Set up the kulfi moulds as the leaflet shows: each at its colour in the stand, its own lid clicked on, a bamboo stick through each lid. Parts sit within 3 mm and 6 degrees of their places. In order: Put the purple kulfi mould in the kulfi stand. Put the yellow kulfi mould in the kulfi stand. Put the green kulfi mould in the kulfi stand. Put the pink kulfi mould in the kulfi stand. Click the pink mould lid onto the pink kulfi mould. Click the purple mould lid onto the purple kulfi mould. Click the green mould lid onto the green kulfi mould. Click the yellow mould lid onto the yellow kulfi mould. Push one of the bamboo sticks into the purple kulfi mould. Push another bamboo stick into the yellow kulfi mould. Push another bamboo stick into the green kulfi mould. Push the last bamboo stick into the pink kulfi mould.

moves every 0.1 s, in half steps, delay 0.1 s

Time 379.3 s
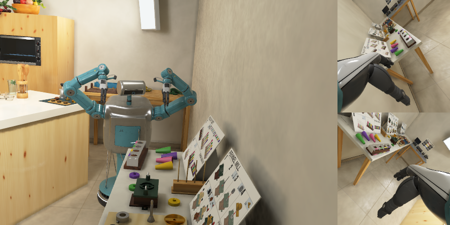C512 R395603787500600500514500401096t515488623i521606624m504606625e330593811 L500604801500600500486500599096t515512623i521394624m504394625e549600849

hold
R500498500 L500498500
R499492502e502496497 L499492502e499496494
R500484503e505492494 L500484503e499492492
R500476503e507484495 L500476503e498484493
R500470503e506478499 L500470503e497476498
R499464502e505472504 L499462502498500499500e494470501
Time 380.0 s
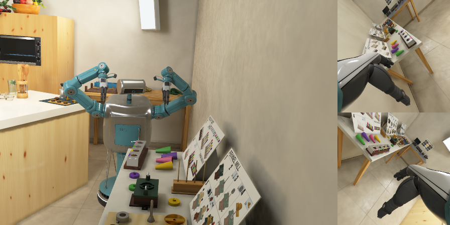C512 R395599787500600500514500401096t515488623i521606624m504606625e331590810 L500600802500600500486500599096t515512623i521394624m504394625e549597847

R499456502497500500500e508468503 L499456502e493466499
R500450503e509464505 L499452502e491462498
R500450503e508462506 L500450503e492460501
R499454502e505462507 L500454503e493462502
R500456500e504462508 L500456500e493460505
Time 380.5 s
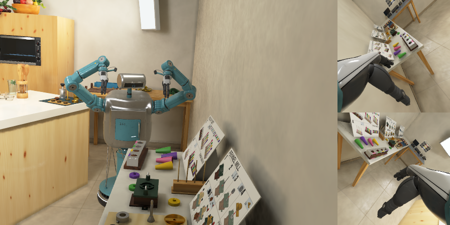C512 R395587788500600499514499401096t515488623i521606624m504606625e333580811 L500587803500600500486501599096t515512623i521394624m504394625e546587848

R501458498e503462510 L500458500e495460506
R500458500e503462510 L500458500e495460509
R500458500e503462510 L500458500e495462506
R500456500e503462510 L500456500e493462505
R500458500e503462510 L500458500e495462506
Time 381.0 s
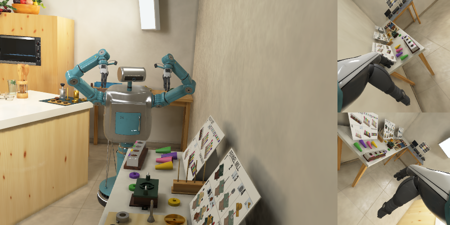C512 R395575788500600499514499401096t515488623i521606624m504606625e334570814 L500576803501600500486500599096t515512623i521394624m504394625e545576849

R500460500e501464508 L500462500e497462508
R500458500e503462510 L500458500e497460508
R500454500e504460508 L500454500e492458507
R500458500e504460508 L500456500e495460506
R500456500e503460510 L500456500e495460506
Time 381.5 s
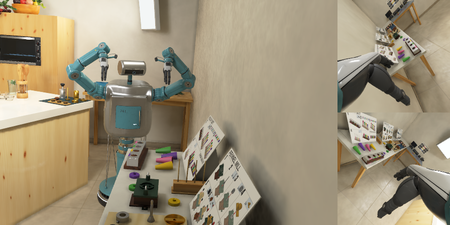C512 R395564788500600499514499401096t515488623i521606624m504606625e335560816 L500564803500600500486500599096t515512623i521394624m504394625e543565851

R501458498e503460510 L498458499e495460506
R501460498e504462508 L500458497e495460506
R500460500e502462507 L501460498e495462506
R500456500e504460508 L500458500e495462506
R500456500e504462508 L500458500e493462505
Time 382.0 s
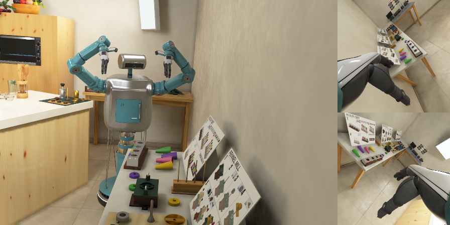C512 R395553788500600499514499401096t515488623i521606624m504606625e335549818 L500553802501600500486500599096t515512623i521394624m504394625e541555853

R500464500e503466505 L500462500e496466505
R501462498e503466505 L500460497e495464503
R501460498e503464505 L498460499e495462503
R500460500e502464507 L500462500e496464505
R498462499e501466506 L500462500e496466505
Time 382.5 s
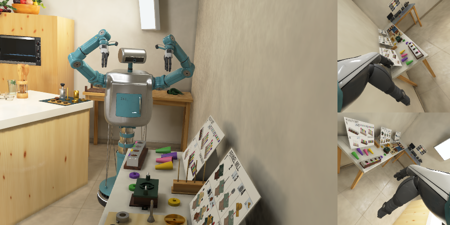C512 R395543788500600499514499401096t515488623i521606624m504606625e336542820 L500544802501600500486500599096t515512623i521394624m504394625e540547853

R498462499e503464505 L501460498e496464502
R500460500e503462505 L501460498e496462502
R500460500e503462505 L500460500e496462502
R501458498e505462504 L500458500e494462501
R501456498501500498500e506462502 L500458497e493460502
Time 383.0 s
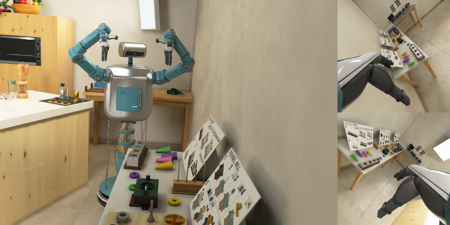C512 R395533788500600499514499401096t515488623i521606624m504606625e337532821 L500533802501600500486500599096t515512623i521394624m504394625e539537854

R501458498e506462502 L500458497e495460503
R498460499e505462504 L500460500e495460503
R498462499e506464502 L500460500e496462502
R501462498e506464502 L501462498e496462502
R501462498e505462504 L501462498e496462502
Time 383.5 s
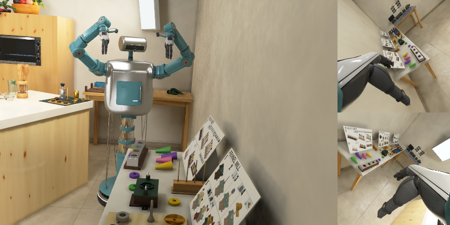C512 R395521787500600500514500401096t515488623i521606624m504606625e339520822 L500521802501600500486500599096t515512623i521394624m504394625e537525855

R501466498e503466502 L500466500502500501500e499466502
R500472500e499468502 L498472499e502468504
R500480500e499476502 L500480497e502476504
R498490499502500501500e500486500 L501490498e502488501
R500496497
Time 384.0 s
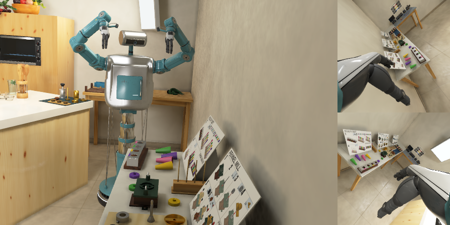C512 R395514787500600500514500401096t515488623i521606624m504606625e339514822 L500514801500600500486500599096t515512623i521394624m504394625e537518855

hold
L500498500
hold
hold
hold
